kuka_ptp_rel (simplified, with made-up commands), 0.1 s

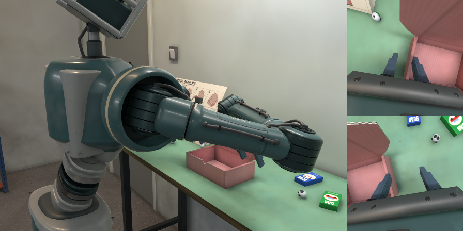R joints 71 43 -79 120 49 -89 78, 473 -147 113, 47 -3 -88, -6 -100 0, 67. L joints 84 41 -96 115 55 -77 77, 487 140 98, 45 1 -90, -2 -100 -2, 34. Torso joints 377. Base. Camera -277 -779 504, 56 79 -25, 82 -58 -1

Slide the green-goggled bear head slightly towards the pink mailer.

R: PTP_REL {A1 0.19, A2 1.24, A3 0.54, A4 -3.93, A5 1.44, A6 2.20, A7 -3.72}
L: PTP_REL {A1 0.28, A2 1.44, A3 -0.24, A4 -4.12, A5 4.48, A6 0.36, A7 -6.80}
